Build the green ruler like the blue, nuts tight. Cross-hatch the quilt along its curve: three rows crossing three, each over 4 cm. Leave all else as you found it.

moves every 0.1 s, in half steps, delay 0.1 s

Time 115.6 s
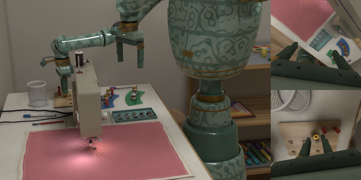C519 R421664726500600500465500594032e486600758 L499611653500600500437500578110e550527611

R502522501
R499518502500500500483
R500510500
hold
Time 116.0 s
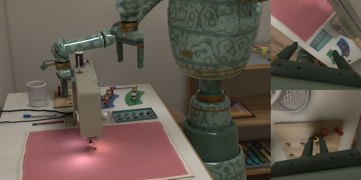C519 R421668727500600500465500594019e486600756 L499611653500600500437500578110e550527611

hold
R500498500500500500495
R500480500
R503456499
R516434498
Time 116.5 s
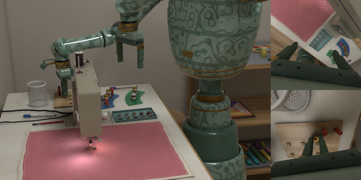C519 R421666726500600500465500594019e486601757 L499611653501600500437500578110e550527611

R535426495500492500500
R565448491500454500500
R592476487501412498500
R607492485501390498500
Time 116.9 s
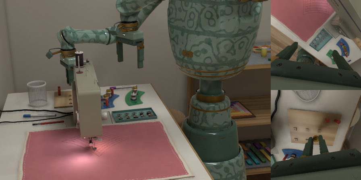C519 R431654725499600500445500584019e491603763 L499611653501600500437500578110e550527611

R609496484502384496500e543512551
R607498485502386496500e539506545
R600498484501384498500e532500542
R584500486499384497500e522496535
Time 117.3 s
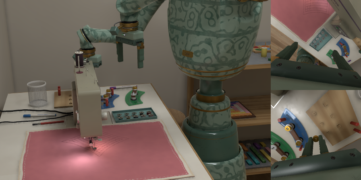C519 R453653722499600500401499516019e500606775 L499610653501600500437500578110e550527611

R566500489500384496500e510494528
R554502490501384498500e503492523
R551502491501384498500e504490521
R549500493501388498500e503490519
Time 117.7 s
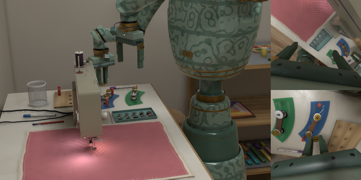C519 R467653719499600500423500436019e503604781 L499611653501600500437500578110e550527611

R549500493499386497500e501490518
R549502493499386497500e502492516
R549502493498386499500e500492515
R549502493500386500500e499492513
